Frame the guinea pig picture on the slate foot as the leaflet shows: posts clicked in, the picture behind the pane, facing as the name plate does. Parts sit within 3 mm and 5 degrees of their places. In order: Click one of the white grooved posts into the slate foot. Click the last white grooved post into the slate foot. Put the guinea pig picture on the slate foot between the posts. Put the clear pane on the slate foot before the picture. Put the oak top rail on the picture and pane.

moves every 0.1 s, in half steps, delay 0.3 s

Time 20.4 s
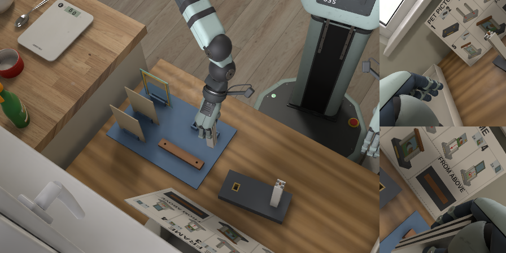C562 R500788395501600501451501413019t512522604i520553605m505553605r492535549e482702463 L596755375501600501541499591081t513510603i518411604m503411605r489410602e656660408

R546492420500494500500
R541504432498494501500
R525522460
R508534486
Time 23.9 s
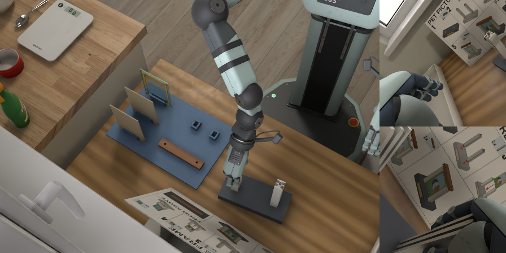C562 R515801368499600498457498410019t512521604i520552605m505553604r492536547e500712440 L596754376501600500542499591081t513510603i518411604m503411605r489410602e656660408

R500530507
R500520507
R500508507
R500498507
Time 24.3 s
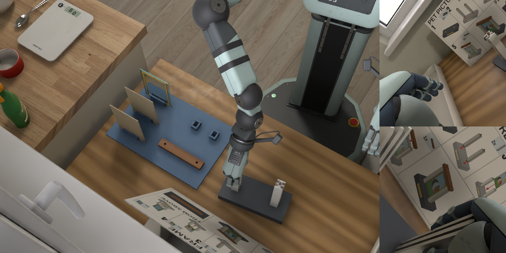C562 R515801367499600498457498410019t512521605i520552605m505552604r492536547e500712440 L596755375501600500542499591081t513510603i518411604m503411605r489410602e656660407

R500488507
R501486506
hold
hold
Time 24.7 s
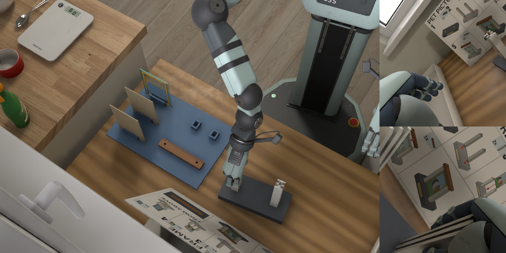C562 R515800368499600500458499409019t512521605i520552605m505553605r492536547e500711441 L596755374501600501541499591081t513510603i518411604m503411605r489410602e656660408

hold
hold
R501492502t501513497i499492498m500494498
R501494502t500505499i500497499m500498499
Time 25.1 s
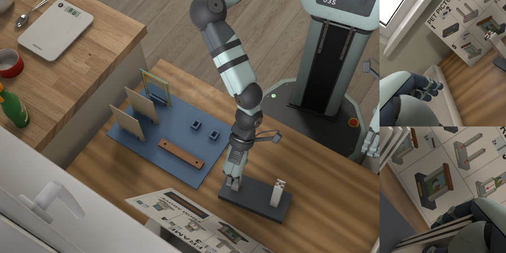C562 R515800368499600500458500409019t512522605i520553605m505553605r492536547e499711441 L596755375501600501541499591081t513510603i518411604m503411605r489410602e656660408

R501496502t500500499i500501500m500501500
Rt500500499
Rt500500499i500501500m500501500
R499494503t500499500i500501500m500501500
R500470504t500498501i500503500m500503500
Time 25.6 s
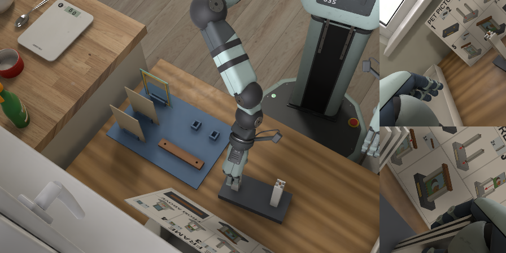C562 R515799368499600499458499409022t512520604i521554606m505555605r492536547e499710441 L596755375501600501542499591081t513510603i518411604m503411605r489410602e656660408

R502442503t500496501i500506500m500506500r500499502e495472508
R502424503t501498500r500499504e494462513
R500416507t501500500r500499504e495456515
R483418522i499501500r500499505
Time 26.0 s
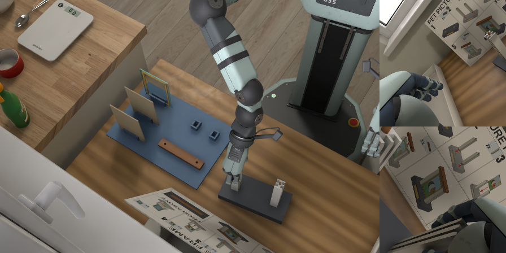C562 R515793368499600499458499409028t512517605i521558606m505558606r492536547e498706442 L596755375501600501541499591081t513510603i518411604m503411605r489410602e656660408

R464426537502502499500t500501500r500499504
R444446554502504499500t500501500r500499504
R428464568500504500500r500500502
R421474574500504500500
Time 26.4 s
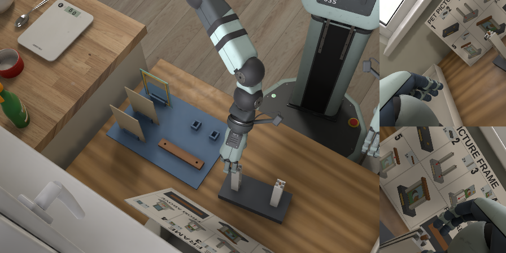C562 R511775372499600500457499410031t513517605i520561606m505561606r492534553e494696449 L596755375501600501542499591081t513510603i518411604m503411605r489410602e656660408

R421478574501506497500e450502585
R422482573e455508589
R424484572500504500500e462512590
R422486573500506500500e468518588
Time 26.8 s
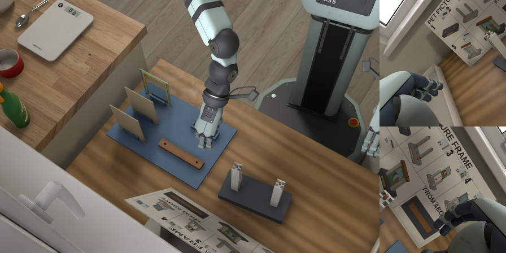C562 R494769387499600500454500411030t513518605i520561606m505561606r492534555e483693468 L596755375501600501542499591081t513510603i518411604m503411605r489410602e656660408

R422490573
R422494573500504500500
R422498573500506500500
R423500575
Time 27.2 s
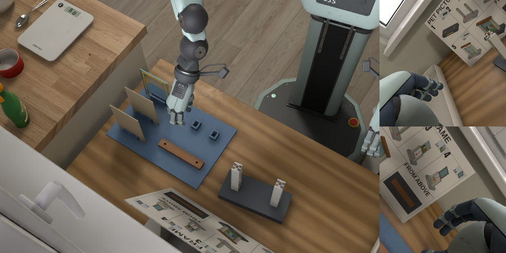C562 R476766403500600500451500413030t513518605i520561606m505561606r492534555e475697488 L596755375501600501542499591081t513510603i518411604m503411605r489410602e656660408

R422504573500504500500
R422512573500506500500
R428522570
R441546558500504500500
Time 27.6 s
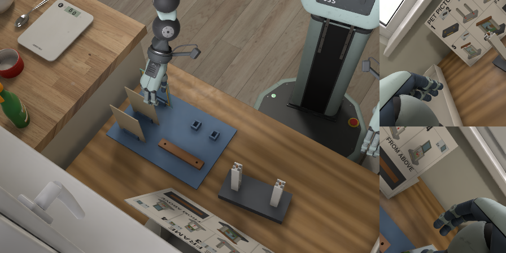C562 R458766419500600499448499415030t513518605i520561606m505561606r492534555e473704507 L595755375501600501542499591081t513510603i518411604m503411605r489410602e656660408

R457564541
R478566522
R495554508
R501530502
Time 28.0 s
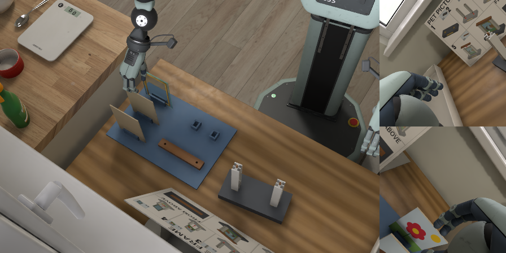C562 R445776432500600500445500416030t513518605i520561606m505561606r492534555e474713517 L595755375501600501542499591081t513510603i518411604m503411605r489410602e656660408

hold
hold
hold
hold
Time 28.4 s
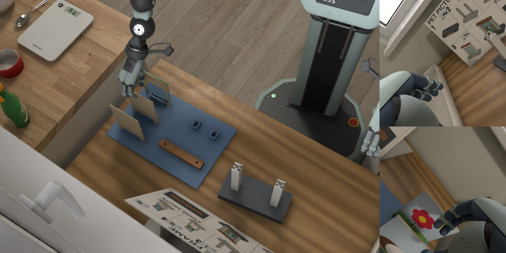C562 R443784432500600500445500416030t513518605i520561606m505561606r492534555e474714517 L595755375501600501541499591081t513510603i518411604m503411605r489410602e656660408

hold
R503498498
hold
hold
hold
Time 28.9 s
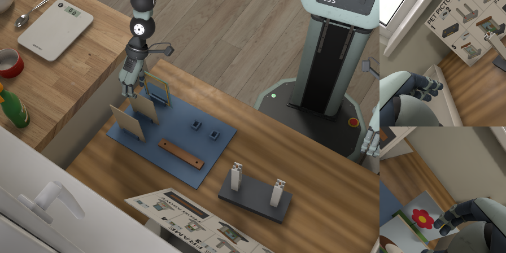C562 R443783432500600499445500416030t513518605i520561606m505561606r492534555e474714517 L595755375501600501542499591081t513510603i518411604m503411605r489410602e656660408

R501520502501502502500t500504500i500496500m500496500
R499542503503502501500t500506500i500494500m500494500
R499544503
R501536502t500506499i500497499m500497499
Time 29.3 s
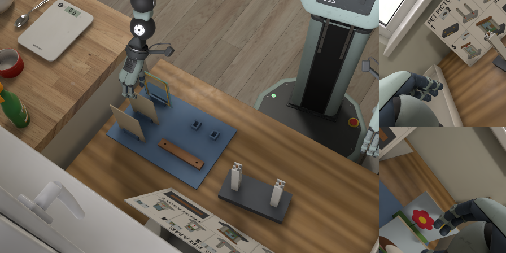C562 R443785432500600500445500417029t513518605i520560606m505560606r492534555e474714516 L595755375501600501541499591081t513510603i518411604m503411605r489410602e656660408

R503520501t500501500i500499500m500499500
hold
hold
hold
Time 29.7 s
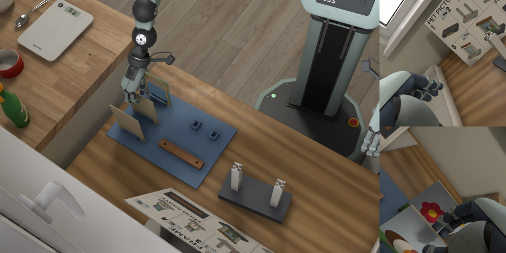C562 R443794432500600501444501417017t513525604i520555605m505555605r492534555e473714514 L595755375501600501541499591081t513510603i518411604m503411605r489410602e656660408

Rt500502500i500497500m500498500
Rt500506500i500494500m500494500
Ri500494500
Rt500506500i500494500m500494500
Rt500505500i500494500m500494500
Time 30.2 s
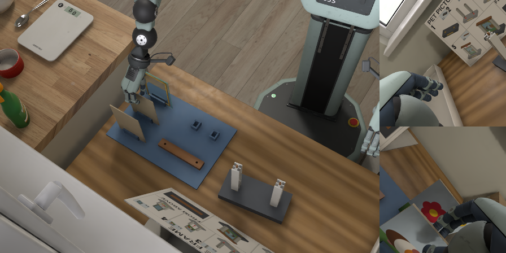C562 R443794432500600501444501417016t513525605i520553606m505554606r492534555e473714514 L595755375501600501541499591081t513510603i518411604m503411605r489410602e656660408

Rt500505500i500493500m500494500
R503494501t499506499m500494499
R503476501t500504499i500497499m500499499
R506454499t501508497i499496498m500498498r500500499
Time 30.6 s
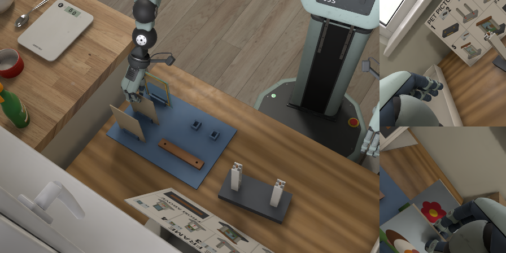C562 R443794432500600501444501417002t513532605i520546606m505546606r492534555e473714514 L595755375501600501541499591081t513510603i518411604m503411605r489410602e656660408

R518436492t501513495i498495497m500496497r500500497
R532428479m500495497
R544424467500498500500i498493498m500494497
R552422458500496500500r500500498
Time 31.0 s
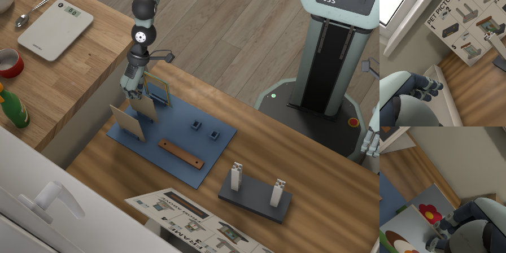C562 R444787432500600501444501417000t513533605i520544606m505545605r492534555e474713516 L595755375501600501541499591081t513510603i518411604m503411605r489410602e656660408

R555422456r500500498e497468463
R555422456498498501500i499493497r500500498e499464459
R556424458
R556422458500496500500r500500498
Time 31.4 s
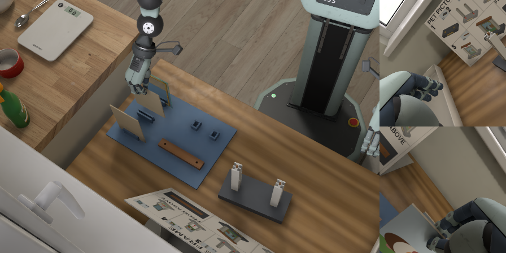C562 R453770424500600500446500416000t513534604i520544606m506545605r492534552e473707510 L595755375501600501541499591081t513510603i518411604m503411605r489410602e656660408

R558424457500496500500
R559428454
R564434451498496501500t502512496r500501498
R566442447
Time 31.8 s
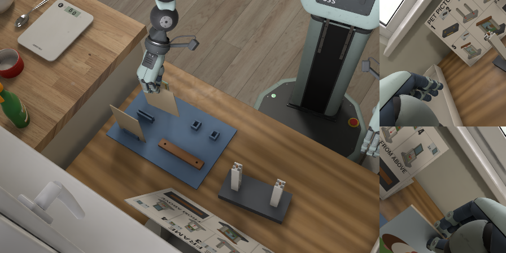C562 R465754414499600499448499415000t513533604i520544606m506545605r492534550e475696501 L595755375501600501541499591081t513510603i518411604m503411605r489410602e656660408

R572452444498496501500
R575464442e530462429
R577476438498496501500r499501499e533470425
R578486436e537474425
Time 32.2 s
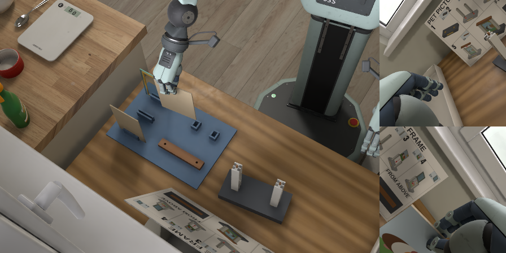C562 R479741402499600498450498414000t513533605i520544606m506545605r492535547e480684488 L595755375501600501541499591081t513510603i518411604m503411605r489410602e656660408

R578492436498496501500
R579496437498494501500
R581498436
R579498437497496499500
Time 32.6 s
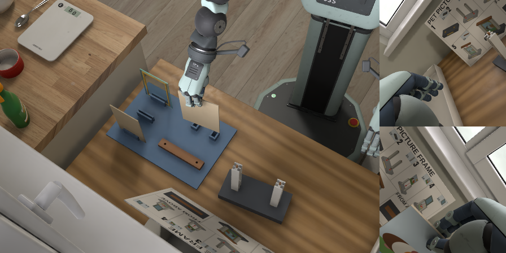C562 R496736388498600498452497412000t513533605i520544606m506545605r491536547e489678471 L596755375501600501541499591081t513510603i518411604m503411605r489410602e656660408

R579498437497496499500
R577498438498496501500e562504431
R575504442497496502500
R565514448497496502500
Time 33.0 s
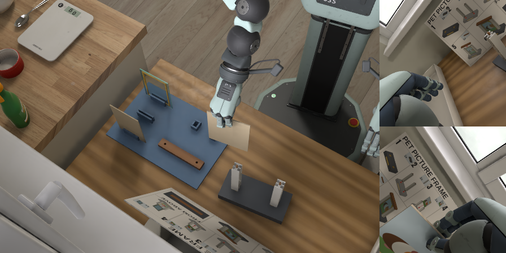C562 R513736374499600497455496411000t513533605i520544606m506545605r491536546e501675456 L596755375501600501541499591081t513510603i518411604m503411605r489410602e656660408

R538530471
R514540492t503512495
R499528503
hold
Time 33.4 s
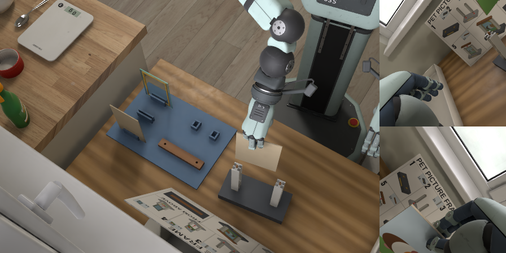C562 R529739361498600495458495409000t513533605i520544606m506545605r491536546e512677445 L596755375501600501541499591081t513510603i518411604m503411605r489410602e656660408

hold
hold
R501498502
hold
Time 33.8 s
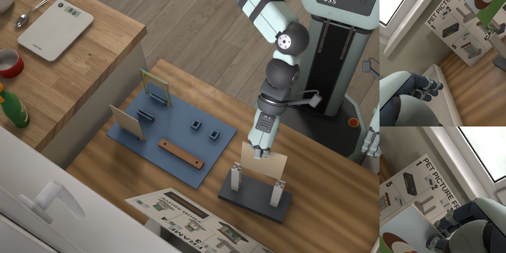C562 R529744361498600495458495409000t514533604i521544606m506545605r491536546e512679444 L596755375501600501542499591081t513510603i518411604m503411605r489410602e656660408

R498500504
hold
hold
hold
